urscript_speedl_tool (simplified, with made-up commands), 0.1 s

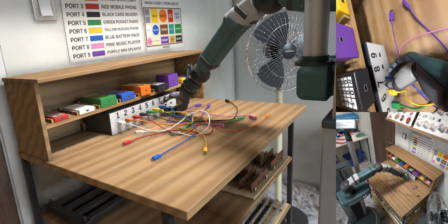R -36 289 1234, -91 24 34, 35 87 35, 21, tips 15 29 124, 24 65 125, 7 64 124. Base. Camera 1117, -2 25 97, 100 8 0

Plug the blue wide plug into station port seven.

speedl(in_tool([0.008, 0.007, -0.065, -0.04, 0.09, -0.01]), a=5)
rq_move(197)
set_thumb([0.000, 0.000, 0.000])
set_index([0.000, 0.000, 0.000])
set_middle([0.000, 0.000, 0.000])
set_base([0.000, 0.000, 0.00])
